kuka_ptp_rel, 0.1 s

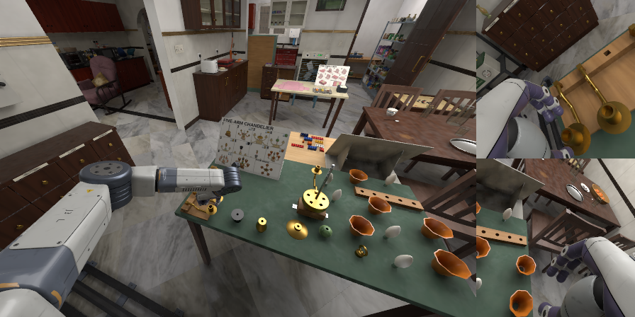R joints 87 119 -68 118 68 -78 50, 322 -628 1178, 6 -7 -100, 64 -76 9, 34, tips 15 22 124, 24 71 125, 6 72 125, -10 40 66, -21 39 60. L joints 78 18 -103 89 56 -104 145, 544 118 893, 1 1 -100, -34 -94 -1, 42, tips 15 -19 124, 24 -75 126, 6 -75 125, -10 -40 66, -22 -39 59. Torso joints 755. Base. Head 0 40. Camera 135 -1 1477, 77 0 -64, 0 -100 0

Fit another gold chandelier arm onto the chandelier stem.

R: PTP_REL {A1 0.00, A2 -0.01, A3 -0.03, A4 -0.06, A5 0.00, A6 0.04, A7 -0.03}
R: GRIP(34.3)
L: PTP_REL {A1 -0.14, A2 -0.02, A3 -0.08, A4 -0.14, A5 -0.12, A6 0.13, A7 -0.01}
